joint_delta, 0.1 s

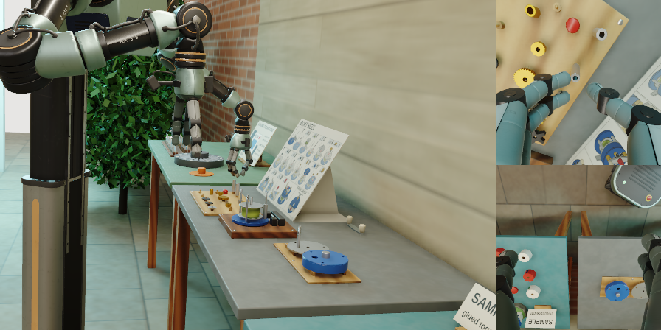R joints 0 54 125 59 -108 -91, 383 -369 349, 3 0 -100, -50 87 -1, 126, tips 0 -75 146, 12 74 147, -12 74 147. L joints -24 60 69 71 -57 -148, 264 636 106, 0 0 -100, 60 80 0, 17, tips 0 17 146, 12 -16 147, -12 -17 147. Torso joints 930. Base. Camera 737 -1466 519, -20 96 -18, 97 22 7

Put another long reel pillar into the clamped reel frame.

R501499499499499499500t500500500i500500500m500500500 L557445442452489461499t500499500i500501500m500501500 B500500500
